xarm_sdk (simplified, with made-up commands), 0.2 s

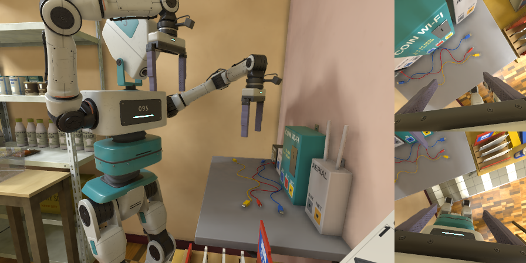R 307 -10 427, 0 0 -100, 0 -100 0, 128. L 519 239 263, 0 0 -100, 0 -100 0, 128. Base. Camera 804 -506 416, -59 78 -20, 80 60 1
right.set_servo_cartesian([306.8, -10.3, 426.7, -179.9, 0.1, 0.0])
right.set_gripper_position(850)
left.set_servo_cartesian([518.5, 239.3, 262.6, -179.9, 0.3, 0.0])
left.set_gripper_position(850)
base.move(0.0, 0.0, 0.0)

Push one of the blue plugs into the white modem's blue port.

right.set_servo_cartesian([304.6, -9.7, 427.3, -180.0, 0.0, 0.0])
left.set_servo_cartesian([515.9, 240.6, 262.6, -180.0, 0.0, 0.0])
base.move(8.8, -0.2, -1.2)
